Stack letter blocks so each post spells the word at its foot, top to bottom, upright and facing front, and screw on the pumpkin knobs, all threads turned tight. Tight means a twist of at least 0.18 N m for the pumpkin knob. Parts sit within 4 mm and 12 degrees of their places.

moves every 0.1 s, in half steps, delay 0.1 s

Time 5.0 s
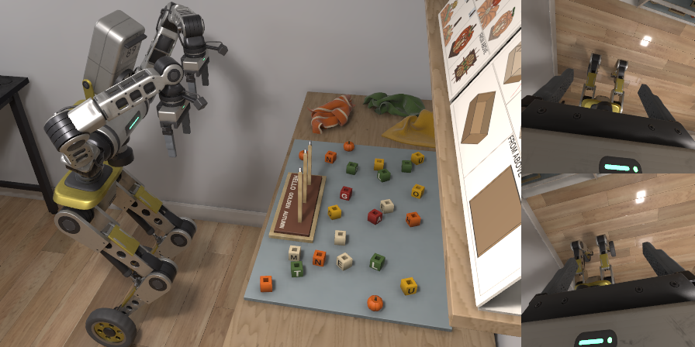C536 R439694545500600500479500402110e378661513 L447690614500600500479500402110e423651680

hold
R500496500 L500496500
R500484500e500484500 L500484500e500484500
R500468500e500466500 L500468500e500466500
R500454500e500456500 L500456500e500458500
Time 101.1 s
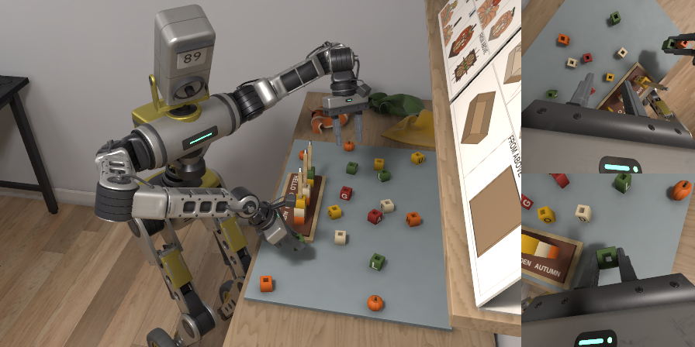C536 R518731489561577520532500405029e420668454 L554691536510593463404500472047e551669622

R504438544500464500500
R504438544500466500500
R504438544502466501500e518500505
R504436544500466500500e523496509
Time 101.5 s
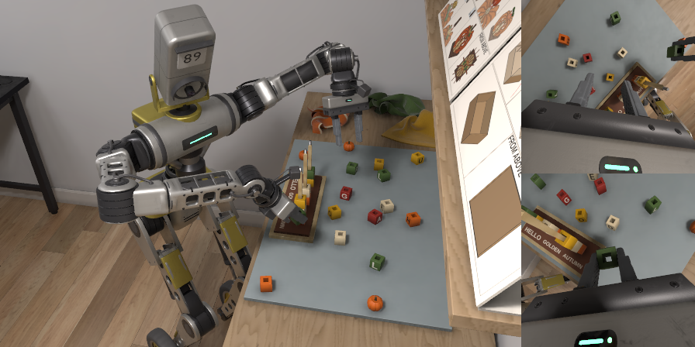C536 R519717499553577536556500417029e422669455 L554691536510593463404500472047e551669622

R504436544501466498500e526496511
R505438542500466500500e531494514
R505440542500466500500e536490518
R504442544500466500500
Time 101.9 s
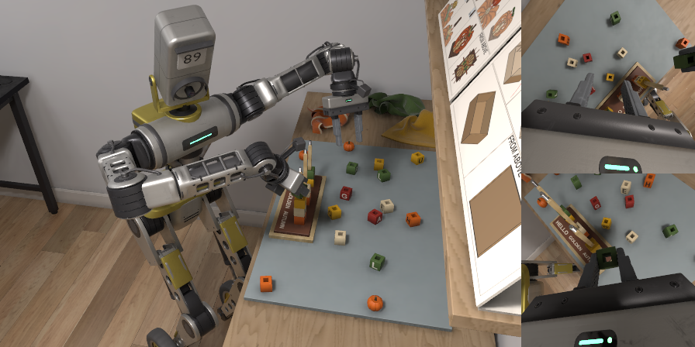C536 R520703508542577548576500435029e429667458 L554691536510593464404500472047e551669622

R502450543500466500500
R503466541500466500500
R503482541500466500500
R502494543500466500500
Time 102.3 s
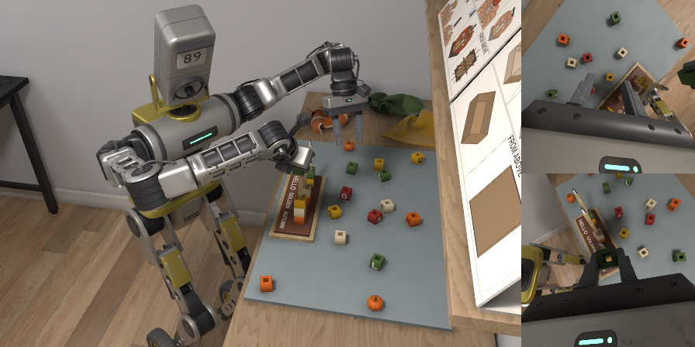C536 R520695518527577557590500457029e438667463 L554691536510593464404500472047e551669622

R503502541501468498500
R503504534500474500500
R501502523500482500500e522498518
R499502512500490500500
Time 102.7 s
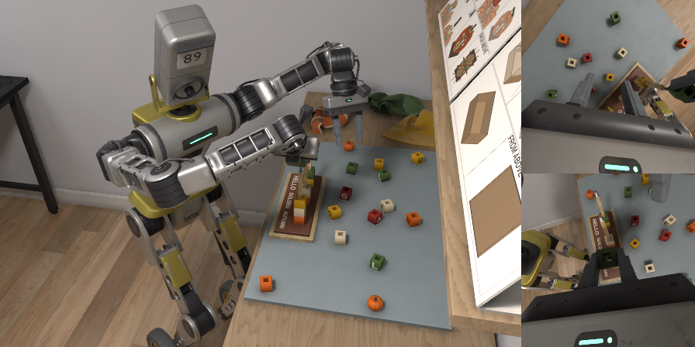C536 R521695525515577562597500476029e446669468 L554691536510593464404500472047e551669622

R501500503
hold
hold
R500512500
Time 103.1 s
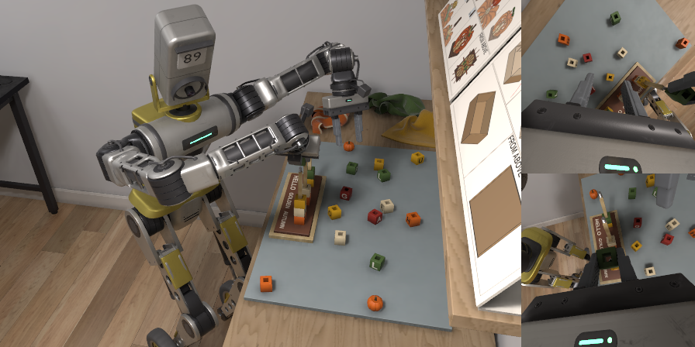C536 R521695526514577562597500478029e446669468 L554691536510593463404500472047e551669622

R503524499
R503528499
R500530500
R500534500
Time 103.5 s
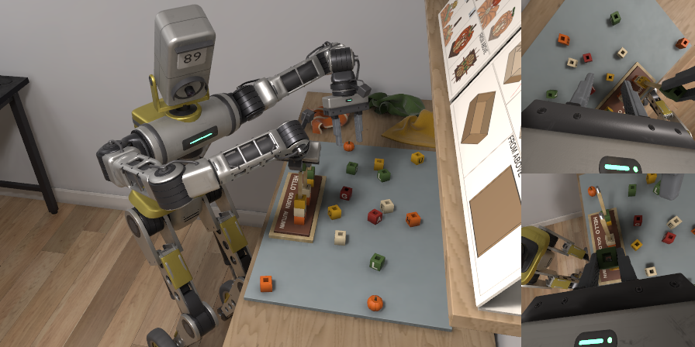C536 R521702526514577562597500478029e446672467 L554691536510593463404500472047e551669622

R500538500
R500554500e498524492
R500572500e495530489
R500572500e498532492
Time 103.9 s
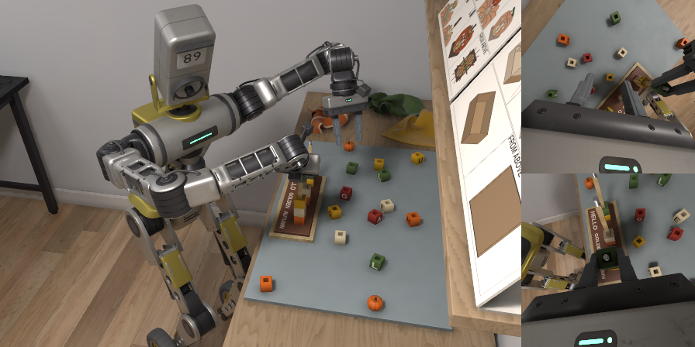C536 R521715526514577562597500478029e446678465 L554692536510593463404500472047e551669622

R501562498e497528493
R500546500
R500532500
R500516500
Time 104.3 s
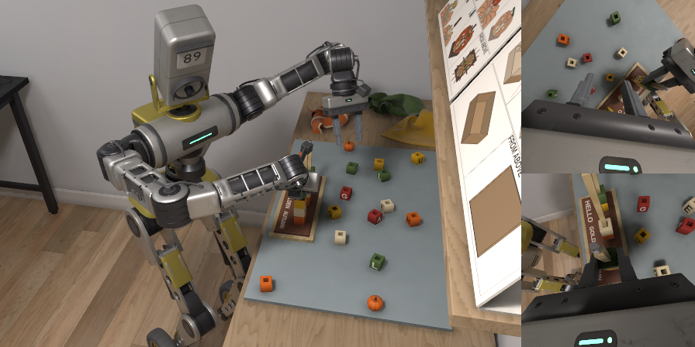C536 R521724526514577562597500477029e446683464 L554691536510593463404500472047e551669622

R500504500
hold
hold
R500500500500500500518
hold
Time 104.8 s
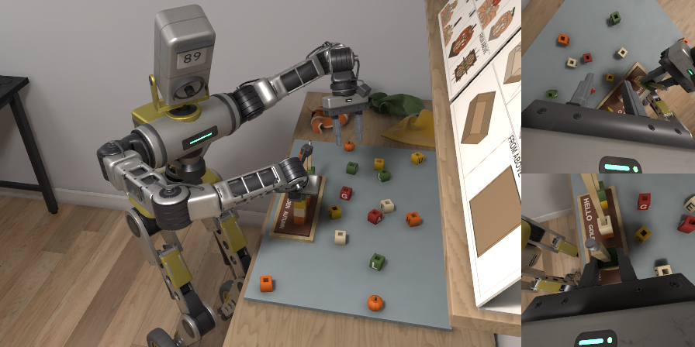C536 R521724526515577562597500477029e446683464 L554691536510593463404500472047e551669622

hold
hold
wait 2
R500474500 L519508518504498501500
R500444500 L541516539508496503500
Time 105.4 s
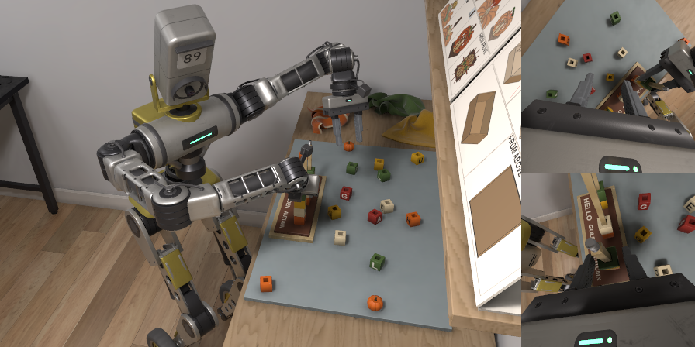C536 R521720526515577562597500477047e446682464 L557693538510593466404500471047e551669623

R502418501 L557530554508496503500
R498404499e499448512 L564542562510494502500
R491404489499506502500e485444504 L568548564512494504500
R482416477499516502500e469448493 L568546564509494504500
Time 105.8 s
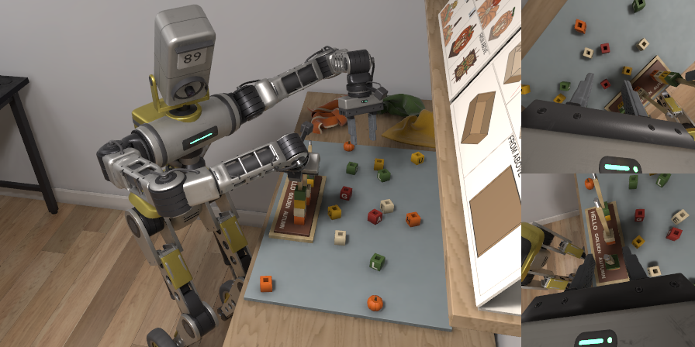C536 R520700524516577561596500474047e445672466 L571702552509596473405499467047e550677630

R467448463496524502500 L568546564509494504500
R457480450495532504500 L569548565512494504500
R454494444496534502500 L569546562510494502500
R454498444496534502500 L568546564510494502500
